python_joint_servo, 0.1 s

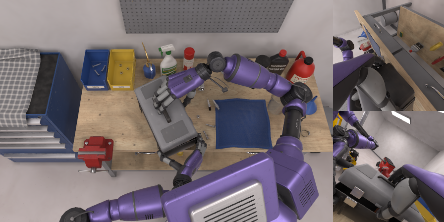R joints 56 68 -38 111 116 -62 -38, 666 -347 189, 12 33 -94, 32 88 35, 131, tips 26 2 218, 36 160 221, 6 159 219, -22 161 213, -48 159 190. L joints 80 6 -102 128 5 -69 -5, 519 -243 60, 91 -27 -33, 35 91 21, 168, tips 26 29 209, 33 -200 207, 5 -196 210, -21 -192 208, -49 -189 174. Torso joints 433. Camera 188 151 1509, 33 -31 -89, -70 -71 -1
right.servo_j([0.977, 1.194, -0.661, 1.938, 2.030, -1.075, -0.657])
right.gripper.move(0.131)
right.move_thumb(0.026, 0.002, 0.218)
right.move_index(0.036, 0.160, 0.221)
right.move_middle(0.006, 0.159, 0.219)
right.move_ring(-0.022, 0.161, 0.213)
right.move_little(-0.048, 0.159, 0.190)
left.servo_j([1.402, 0.099, -1.782, 2.231, 0.085, -1.204, -0.088])
left.gripper.move(0.168)
left.move_thumb(0.026, 0.029, 0.209)
left.move_index(0.033, -0.200, 0.207)
left.move_middle(0.005, -0.196, 0.210)
left.move_ring(-0.021, -0.192, 0.208)
left.move_little(-0.049, -0.189, 0.174)
torso.move(0.433)

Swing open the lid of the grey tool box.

right.servo_j([1.076, 1.164, -0.697, 1.935, 1.990, -1.124, -0.569])
right.gripper.move(0.127)
right.move_thumb(0.027, 0.001, 0.218)
right.move_index(0.036, 0.161, 0.221)
right.move_middle(0.006, 0.160, 0.219)
right.move_ring(-0.022, 0.162, 0.213)
right.move_little(-0.048, 0.160, 0.190)
left.servo_j([1.405, 0.092, -1.785, 2.221, 0.096, -1.203, -0.094])
left.move_thumb(0.027, 0.006, 0.213)
left.move_index(0.036, -0.182, 0.213)
left.move_middle(0.007, -0.189, 0.211)
left.move_ring(-0.022, -0.189, 0.208)
left.move_little(-0.049, -0.188, 0.175)
